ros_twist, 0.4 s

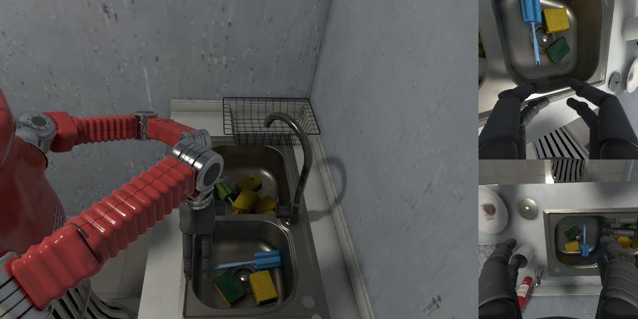R 514 -102 1129, 0 0 -100, 0 100 0, 126, tips 18 -74 147, 18 74 147, -18 74 147, -18 -74 147. L 513 99 929, 10 -50 -86, -7 -86 50, 29, tips 18 22 147, 18 -22 147, -18 -22 147, -18 23 147. Camera 549 -532 1796, 6 72 -69, 100 -4 5

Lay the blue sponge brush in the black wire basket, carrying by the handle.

right_twist: {linear: {x: 0.001, y: 0.000, z: 0.000}, angular: {x: 0.00, y: 0.00, z: 0.00}}
right_gripper: {position: 0.126}
right_thumb: {thumb_x: 0.000, thumb_y: 0.000, thumb_z: 0.000}
right_index: {index_x: 0.000, index_y: 0.000, index_z: 0.000}
right_middle: {middle_x: 0.000, middle_y: 0.000, middle_z: 0.000}
right_ring: {ring_x: 0.000, ring_y: 0.000, ring_z: 0.000}
left_twist: {linear: {x: 0.105, y: -0.065, z: -0.181}, angular: {x: 0.54, y: 0.02, z: 0.20}}
left_gripper: {position: 0.028}
left_thumb: {thumb_x: 0.000, thumb_y: 0.000, thumb_z: 0.000}
left_index: {index_x: 0.000, index_y: 0.000, index_z: 0.000}
left_middle: {middle_x: 0.000, middle_y: 0.000, middle_z: 0.000}
left_ring: {ring_x: 0.000, ring_y: 0.000, ring_z: 0.000}
